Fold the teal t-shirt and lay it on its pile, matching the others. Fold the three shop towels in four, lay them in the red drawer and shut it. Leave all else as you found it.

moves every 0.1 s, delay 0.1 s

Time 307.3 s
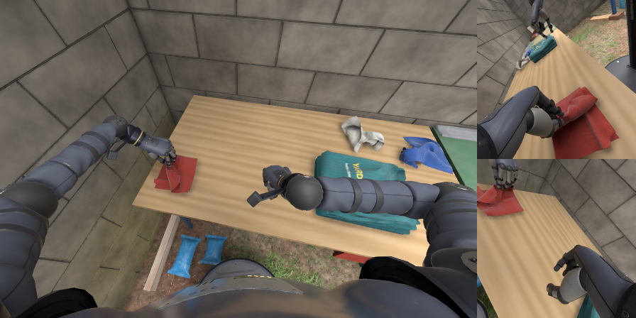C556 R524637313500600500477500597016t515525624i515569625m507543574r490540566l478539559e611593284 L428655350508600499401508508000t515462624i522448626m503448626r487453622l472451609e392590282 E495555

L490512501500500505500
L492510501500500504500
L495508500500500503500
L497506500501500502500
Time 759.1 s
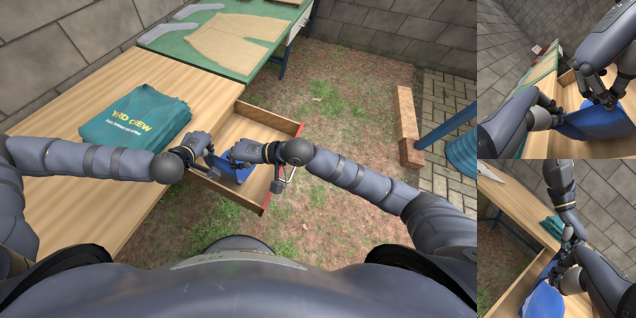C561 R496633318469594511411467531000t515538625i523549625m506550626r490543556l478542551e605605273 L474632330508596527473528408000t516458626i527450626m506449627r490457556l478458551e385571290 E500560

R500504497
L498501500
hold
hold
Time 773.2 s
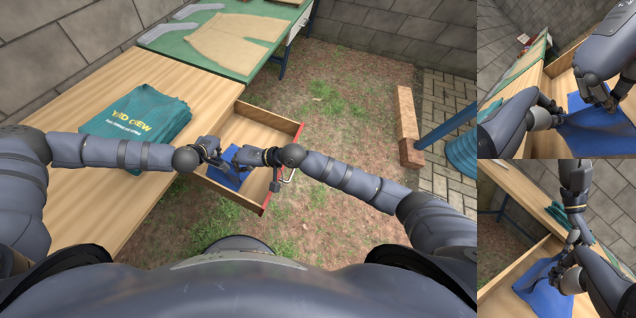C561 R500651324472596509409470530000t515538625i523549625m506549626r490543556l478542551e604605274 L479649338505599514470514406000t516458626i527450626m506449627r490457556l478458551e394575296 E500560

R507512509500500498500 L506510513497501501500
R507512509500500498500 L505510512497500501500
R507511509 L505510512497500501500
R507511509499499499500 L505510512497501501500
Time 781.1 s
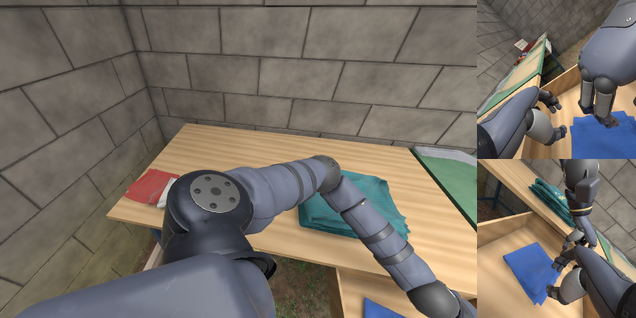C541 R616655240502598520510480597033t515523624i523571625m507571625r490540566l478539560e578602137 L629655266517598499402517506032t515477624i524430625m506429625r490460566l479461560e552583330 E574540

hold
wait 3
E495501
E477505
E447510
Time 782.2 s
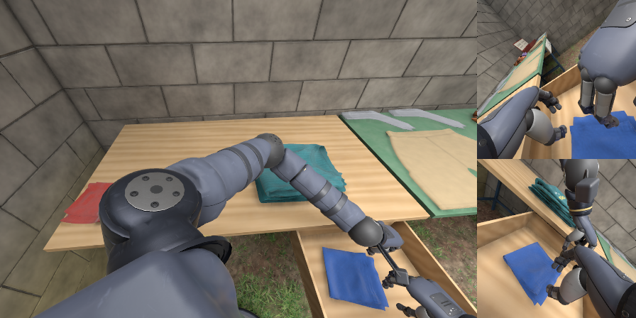C545 R603654283494598519473480594033t515523624i523571625m507571625r490540566l478539560e606600174 L605654313517598505406517469032t515477624i524430625m506429625r490460566l479461560e510581342 E552544

E364526
E382522
E411517
E447510
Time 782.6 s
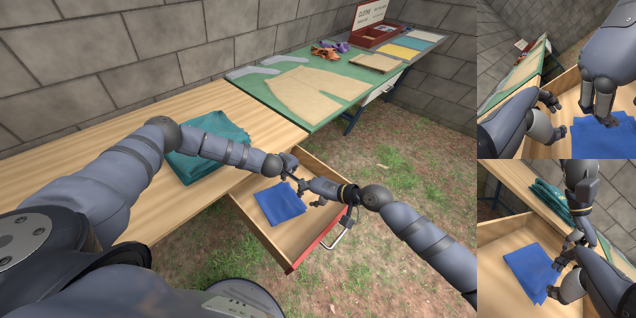C551 R557651331485598513426480564033t515523624i523571625m507571625r490540566l478539560e619598241 L542651357511598513438517423032t515477624i524430625m506429625r490460566l479461560e446579331 E520551

hold
hold
hold
hold
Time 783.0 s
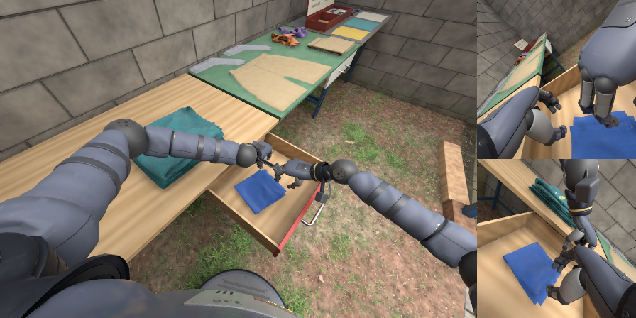C552 R543651338483598511418480554033t515523624i523571625m507571625r490540566l478539560e616597257 L525651362509598515449517416032t515477624i524430625m506429625r490460566l479461560e433578323 E512552

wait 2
R497491499500501500500t500498500i501502500m500502500 L500491500500503500500t500502500i500498500m500498500e497490503
R495482499500502500500 L499482501500506501500e495481505
R492472500501503500500i500501500 L499472501499509501500e492474506
R489466501500505500500 L498466501498511501500e489470505
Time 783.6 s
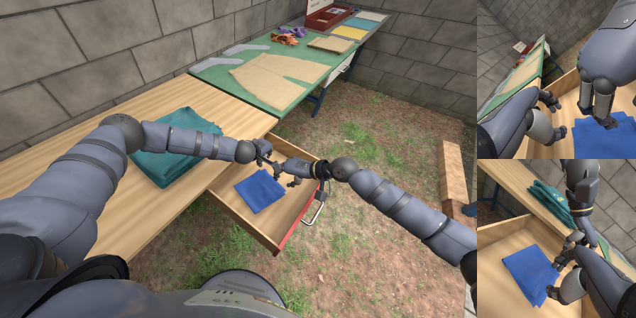C552 R541647338483598511419480555036t515522624i524572625m507572625r490540566l478539560e617596257 L525647362509599514445517418035t515478624i524428625m507428625r490460566l479461560e432574324 E512552

R486466501500505500500 L498466502498512501500e490468504
R485470501500505500500 L498470502499512501500e493469503
R484477501500505500500 L497476502499513502500e494468502
R483481502499504500500 L496482503498514502500
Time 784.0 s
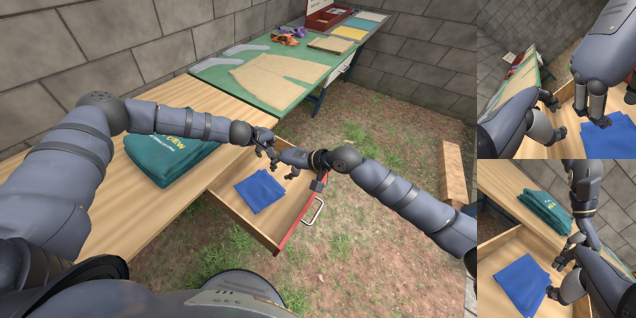C552 R536633338484598513423480561036t515521624i523572625m507573625r490540566l478539560e617593260 L525633363510599511431515429036t515479624i524428625m507427625r490460566l479461560e428561326 E512552

R482484503499504499500 L495484505498515502500
R481484504499504499500 L494485506499515503500
R479486504499504499500 L492485506499515503500
R478487504499504499500 L491486507499515502500
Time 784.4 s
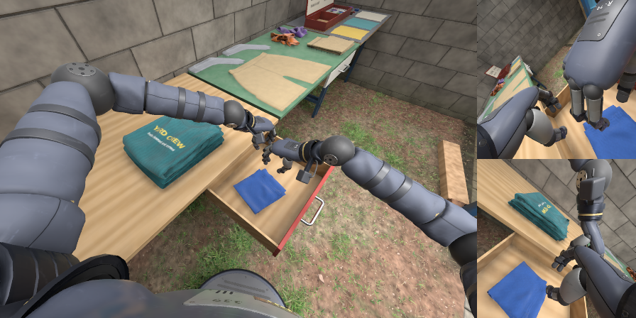C552 R528625339486598512428481566036t515521624i523572625m507573625r490540566l478539560e613593266 L522625365508599507417510446036t515479624i524428625m507427625r490460566l479461560e428547326 E512552

R476488504499504499500 L490487509499515502500
R475489505499504499500 L489488509499515503500
R474490507499504499500e480497520 L487490509499515503500
R474491507499504499500 L486492510499516502500
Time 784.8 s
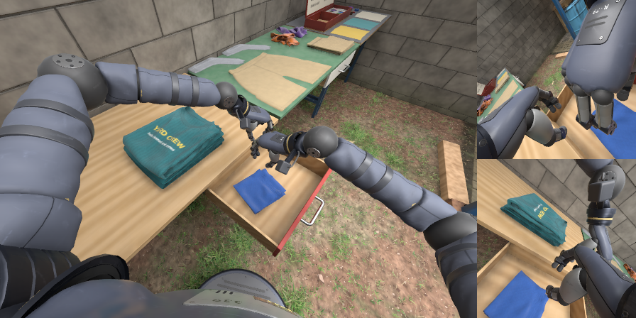C552 R518619341488599512432483571036t515521624i523572625m507573625r490540566l478539560e605593275 L518619368505600504406506466036t515479624i524428625m507427625r490460566l479461560e425546326 E512552

R473492507500504499500 L485493511499516502500
R472494508500504499500 L484495512499515503500
R473496508499504499500 L485496511499514503500
R476497506499503499500 L487498510499512502500e506504501
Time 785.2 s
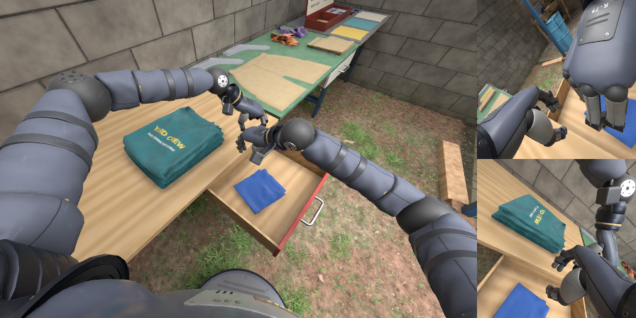C552 R506616345490599511436485575036t515521624i523572625m507573625r490540566l478539560e594593283 L511616373503600501401503488036t515479624i524428625m507427625r490460566l479461560e424553325 E512552

R482498505500502500500 L490498508500509501500
R488499503500501500500 L493498505500506501500
R494500501 L497500502
hold
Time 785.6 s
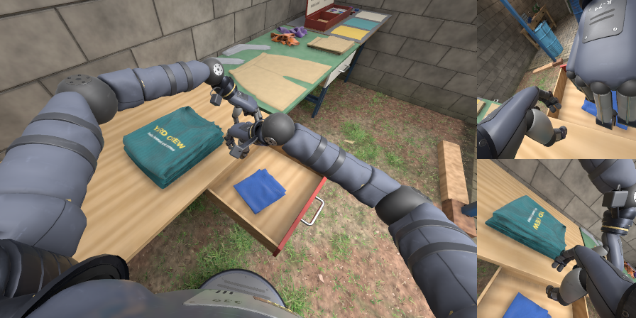C552 R498615347492599510438487578036t515521624i523572625m507573625r490540566l478539560e586593288 L506615376501600500400501502036t515479624i524428625m507427625r490460566l479461560e426554326 E512552

R500500500 L500500500
hold
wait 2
B500500502
B500500507
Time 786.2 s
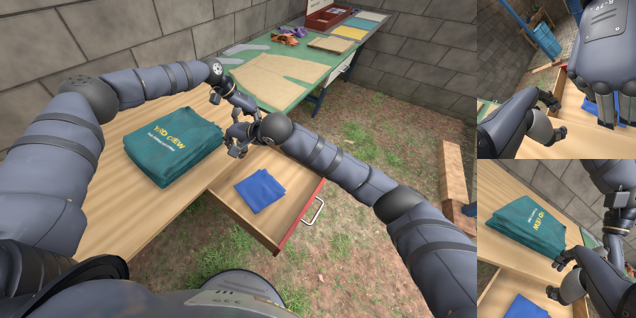C552 R497615347492599511438487578036t515521624i523572625m507573625r490540566l478539560e586593288 L506615377500600500400500503036t515479624i524428625m507427625r490460566l479461560e426554326 E512552

B500500516
B500500525
R498500500 L498500500 B500500532
B500500539
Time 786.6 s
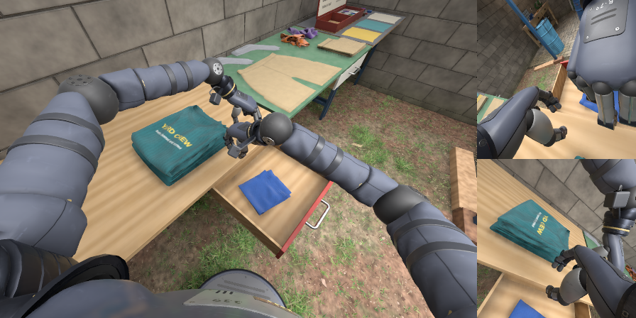C552 R497615347491599511438486578036t515521624i523572625m507573625r490540566l478539560e586593287 L506615377500600500400500503036t515479624i524428625m507427625r490460566l479461560e428554327 E512552

B500500546
B500500553
B500500559
L499500500 B500500564
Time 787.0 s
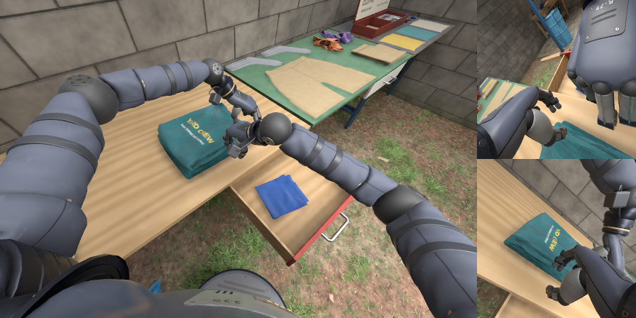C552 R497615347491599510438487578036t515521624i523572625m507573625r490540566l478539560e587593286 L506615377500600500400500503036t515479624i524428625m507427625r490460566l479461560e429554328 E512552

B500500569
R499499499 B500500573
L499499499 B500500576
B500500579
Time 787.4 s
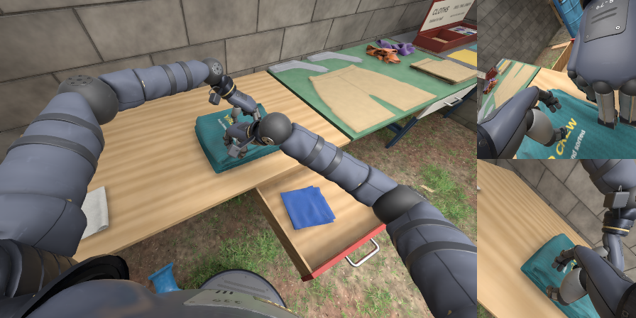C552 R497615347492599510438487578036t515521624i523572625m507573625r490540566l478539560e587593285 L506615377500600500400500503036t515479624i524428625m507427625r490460566l479461560e429554328 E512552

R499500500 B500500581
B500500581
B500500581
B500500581
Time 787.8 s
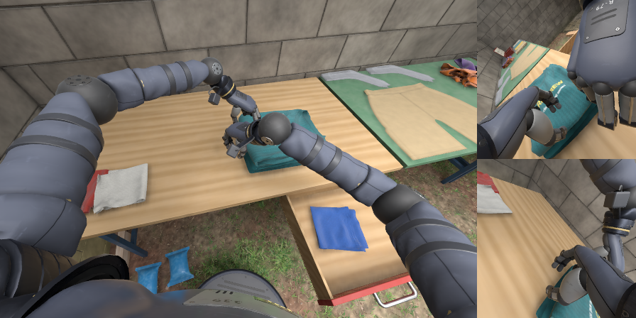C552 R497615347492599510438487578036t515521624i523572625m507573625r490540566l478539560e587593285 L505615377501600500400501503036t515479624i524428625m507427625r490460566l479461560e429554328 E512552

B500500580
B500500577
B500500574
B500500570
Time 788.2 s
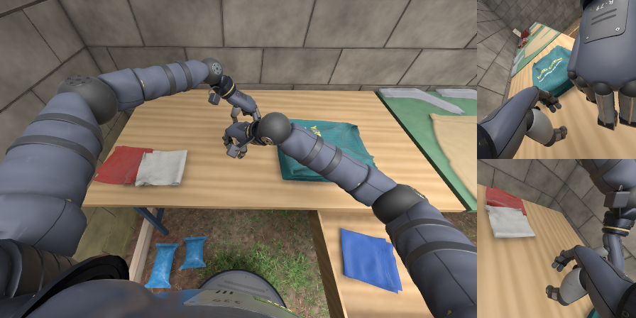C552 R497615347492599510438487578036t515521624i523572625m507573625r490540566l478539560e587593286 L505615377501600500400501503036t515479624i524428625m507427625r490460566l479461560e429554328 E512552

R501500499 B500500565
B500500559
L501500500 B500500553
B500500547
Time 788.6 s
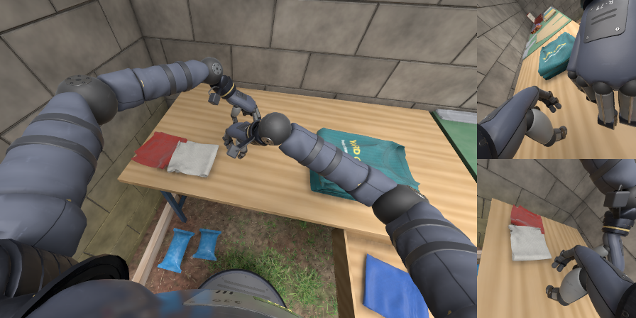C552 R497615347492599510438487578036t515521624i523572625m507573625r490540566l478539560e587593286 L506615377501600500400501503036t515479624i524428625m507427625r490460566l479461560e428554327 E512552

R501500500 B500500540
L501500499 B500500533
B500500525
R502499500 L501500500 B500500517
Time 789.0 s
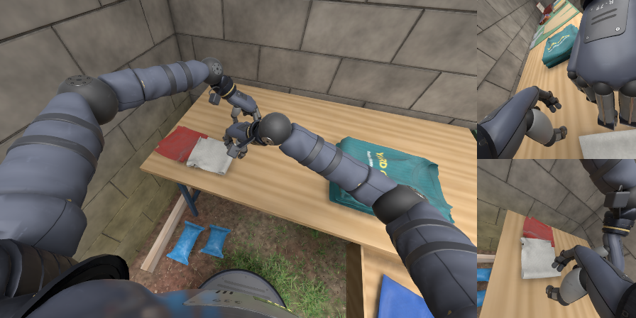C552 R497615347492599510438487578036t515521624i523572625m507573625r490540566l478539560e586593287 L506615377501600500400501503036t515479624i524428625m507427625r490460566l479461560e427554327 E512552

L502500500 B500500508
hold
hold
hold
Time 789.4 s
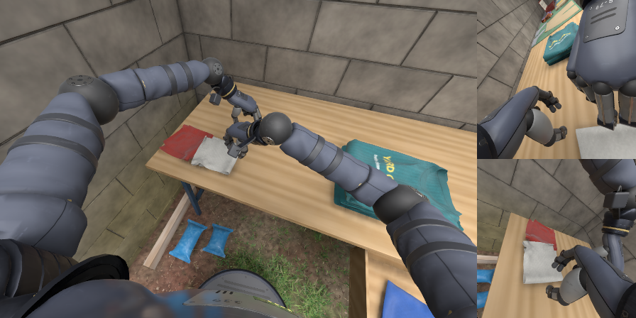C552 R497615347492599510438487578036t515521624i523572625m507573625r490540566l478539560e585593288 L506615377501600500400501503036t515479624i524428625m507427625r490460566l479461560e426554326 E512552

hold
hold
R498503501 L499503499
R497508502 L498508499500500501500
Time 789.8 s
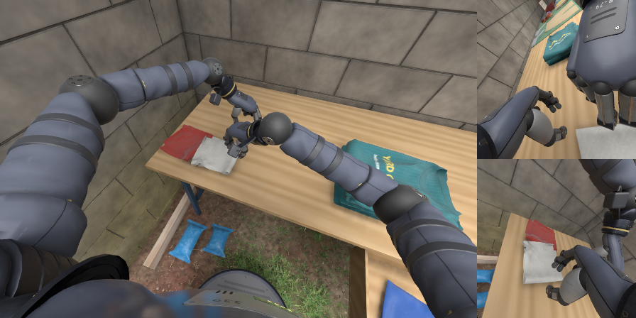C552 R497615347492599511438486578036t515521624i523572625m507573625r490540566l478539560e586593288 L506615377500600500400500503036t515479624i524428625m507427625r490460566l479461560e426554326 E512552

R495512502500499500500 L496512499500500502500
R493515503499499499500 L495515499500500503500
R493516503499499499500 L495516499500500503500
R493517503 L496517498500500503500
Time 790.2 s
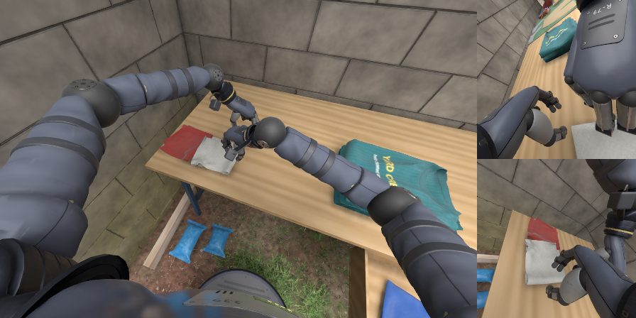C552 R495621348492599509437488577036t515521624i523572625m507573625r490540566l478539560e583594288 L504621376497600500400497503036t515479624i524428625m507427625r490460566l479461560e426556326 E512552

R495517503500499500500 L496517498500500503500
R496517502 L497516499500500503500
R496516502500499500500 L497516500500500503500
R496517501 L498517499500499503500e505503501
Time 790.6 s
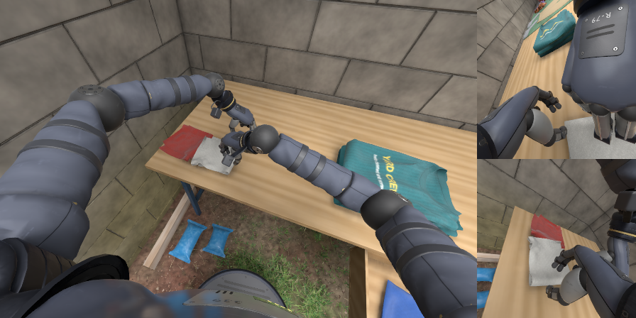C552 R492629350492599509436488576036t515521624i523572625m507573625r490540566l478539560e581597287 L502628376493600500400493503036t515479624i524428625m507427625r490460566l479461560e427559326 E512552

R498517501499499499500 L499518499500499503500e505502500
R499517500 L500517500501500503500
R500517500500499500500 L500517500
R500517500 L500516500
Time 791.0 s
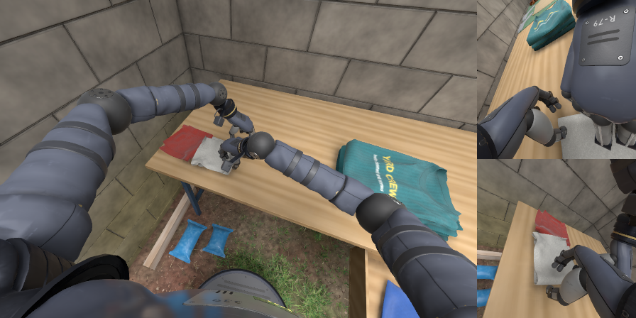C552 R491636350493599508435490575036t515521624i523572625m507573625r490540566l478539560e579599286 L502636376488599500401488502036t515479624i524428625m507427625r490460566l479461560e430561326 E512552

R500515501 L500516499
R500513500 L500513500
R500510499 L500510500
R500507499 L500507500
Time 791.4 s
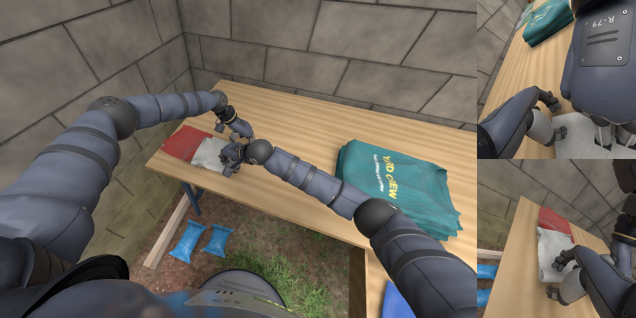C552 R492643350493599508435489575036t515521624i523572625m507573625r490540566l478539560e578602284 L502643376488599500401488502036t515479624i524428625m507427625r490460566l479461560e432566326 E512552

R500504500
hold
hold
hold
hold
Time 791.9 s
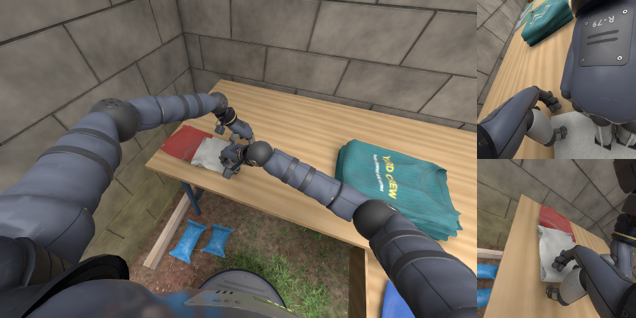C552 R491644350493599508435490575037t515521624i523572625m507572625r490540566l478539560e578603284 L502644376488599501401488502036t515479624i524428625m507427625r490460566l479461560e432567326 E512552

hold
Rt500501501 L499501500
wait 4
Rt500508499i500496500m500495500 Lt500495500i500504500m500505500
R499501501 L498500500
R498501502i500496500m500495500 L497500500i500505500
R497500503t500504500i500496500m500495500 L497500501t500496500i500504500m500505500
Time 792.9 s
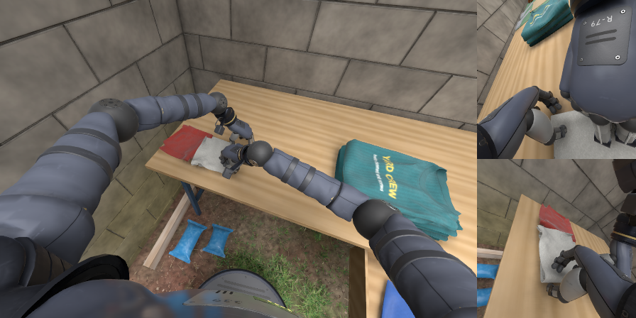C552 R491644350493599508435490575028t515526624i523569625m507569625r490540566l478539560e577603284 L501644376488599500401488502029t515475624i524430625m507431625r490460566l479461560e431567326 E512552

R498500503t500503500i500496500m500495500 L497499500i500504500
R498500502t500503500i500496500m500495500 L497499500t500497500i500504500m500505500
R498499502t500504500i500496500m500494500 L497499500t500496500i500505500m500505500
R498499503t500504500i500496500m500494500 L497500500i500505500m500505500
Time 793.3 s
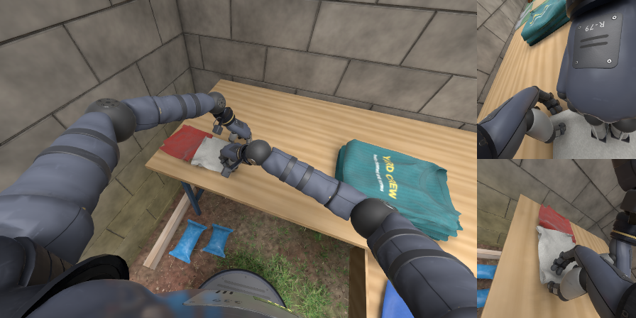C552 R490644351493599508435490575019t515530624i523564625m507563626r490540566l478539560e576602285 L500644376488599501401488502021t515471624i524435625m506436625r490460566l479461560e430567326 E512552

R498499503t500504500i500496500m500494500 L497500500t500496500i500505500m500505500
R498500502t500505500i500496500m500494500 L497499500t500496500i500505500m500505500
R498500502t500505500i500496500m500494499 L497499500t499496500i500505500m500505500
R498500502t501506499i500495500m500493499 L497500500t499495500i500505500m500506500
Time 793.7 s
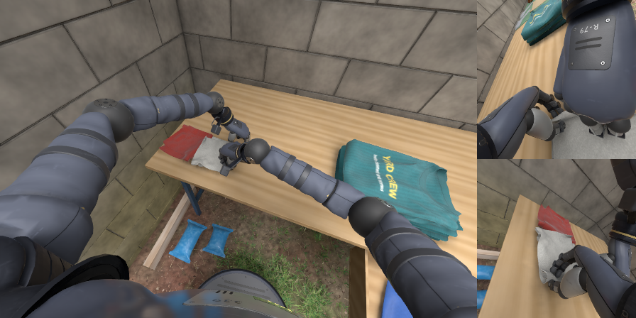C552 R490644352493599508435489575009t514534625i523560625m507556626r490540566l478539560e575602285 L498644376488599500401488502011t516468624i524441626m507442626r490460566l479461560e429567325 E512552

R498500502t501507499i500495500m500493499 L497500500t500494500i500506500m500506500
R498500502t501507499i500495500m499493499 L497500500t500493499i499507499m500507499
Rt501503500i500494500 Lt500497499i499508499m500508499
Rt501502499i500493499m499497498 Li499508498
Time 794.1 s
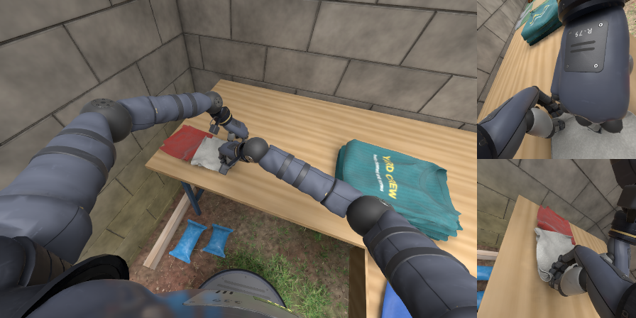C552 R489644354493599508435489575003t514536625i524555626m507552627r490540566l478539560e574602286 L497644376488599501401488502005t515466625i524445626m507447627r490460566l479461560e428566325 E512552

Ri500493498 Lt501490497i499505498m499505497
Rt502517495i498494497m499492496r500500499l501500499 Lt502476492i497509496m498509494r500500498l500500498
Rt504529489i496490495m499486493r500500497l501500497 Lt504465486i496513494m497514491r500500497l501500497
Rt505538482i495486493m498482489 Lt504463483i495515493m498516490
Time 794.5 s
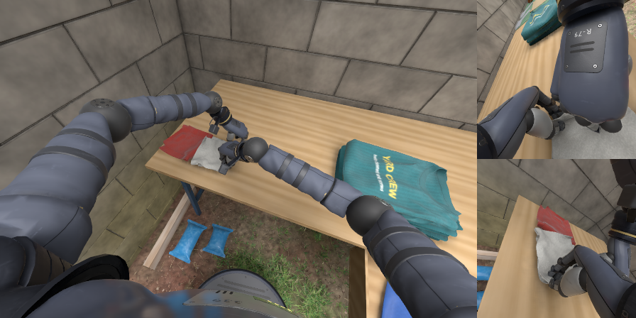C552 R489644354493599508435489575000t514535625i524550625m506551626r490540566l478539560e574602286 L497644376488599500401488502001t515466625i524449625m507450626r490460565l479461559e428566325 E512552

Rr500500497l501500497 Lr500500497l501499497
Rr500500497l501500497 Lt504464483i493513494r500500497
Li493512494l500500498
Rr500500497l500500498 Lr499500497l500500498
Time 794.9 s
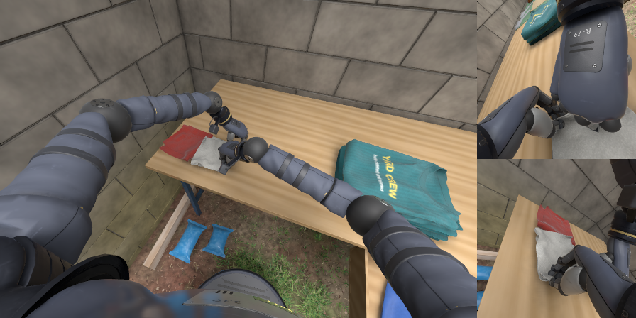C552 R489644354493599508435489575000t514537625i524550625m506551626r490540562l479539556e574602286 L497644376488599500401488502000t515465625i527452625m506450626r491460561l479460555e428566325 E512552

R499499499t505536483l500500498 L500499501m499517490l500500498
R499497499r500501497l500500498 L499496501500500499500r500499497l500499498
R498493500501501501500l500501498 L498493501500500498500l500499498
R497488500502501502500m498481489r500501498 L497489501500500496500r500499498
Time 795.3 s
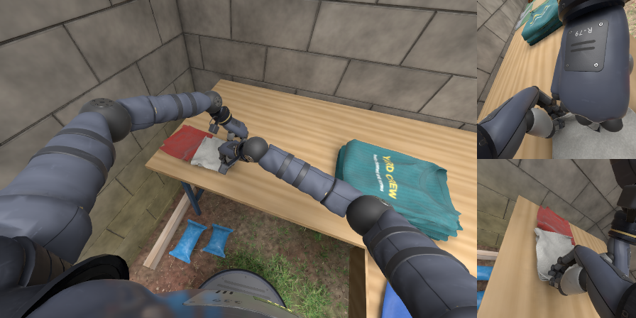C552 R489643353493599508435489575000t514538625i525550625m506552626r490540559l479539553e574601286 L497643376489599500401489502000t515465625i527452625m506450626r490460558l479460553e428566325 E512552

R497486500502501502500r500501498l500501499 L496486501500500495500r500499499l500499499e490494499
R498485501502502501500l500501499 L496485502500500496500
R497486500502502501500r500501499e502495503 L497485502500500496500r499499499
R497487500502501502500r499502499l500501499e502495503 L498487501499500496500r499499499
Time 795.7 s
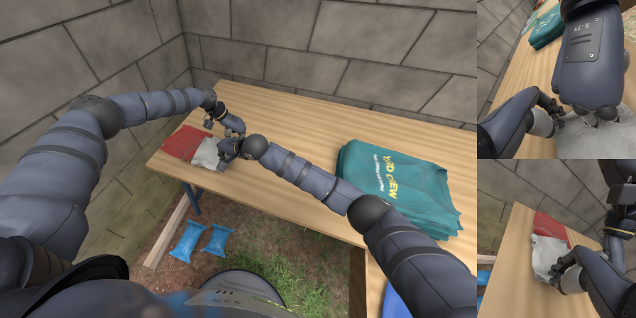C552 R488637354491599511437486576000t514538625i524550625m506552627r490541556l478541552e574601286 L495637376494600501400494502000t515465625i527451625m506450626r490458557l478459551e424564324 E512552

R498489500e501498501 L497490501499500497500
R499492500e500499501 L498493501500500497500
R499495500e500499500 L499495501r500499500
hold
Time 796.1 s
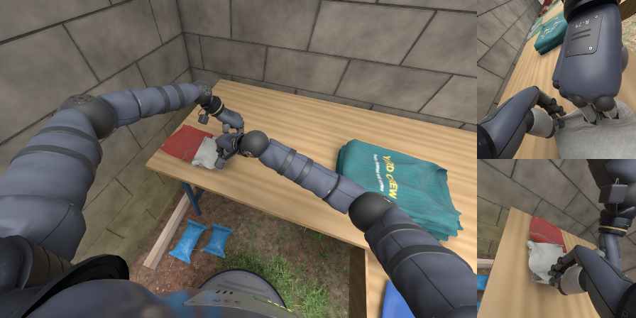C552 R487632354489599513438483577000t514538625i524550625m506552627r490543556l478542551e575600287 L495632377500600500400500502000t515465625i527451625m506450626r490458556l478458551e421563324 E512552

hold
hold
hold
R499494499501500501500 L498494501500499499500
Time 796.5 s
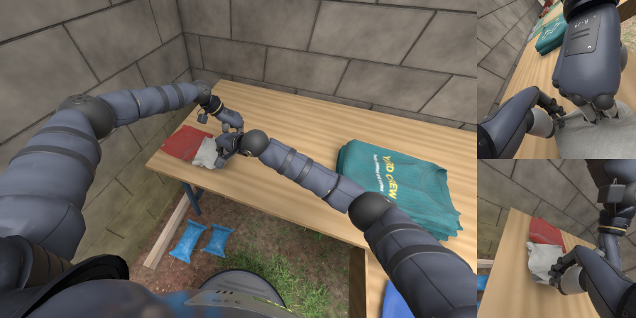C552 R486632354489599513438483577000t514538625i524550625m506552627r490543556l478542551e575600287 L494632377500600500400500502000t515465625i527451625m506450626r490457556l478458551e420563324 E512552

R498487499501499501500 L495487501500498497500
R498480499501497501500 L492479502501496496500
R497475499501496501500 L491474502501495495500
R498474499501496501500 L492473501500494494500
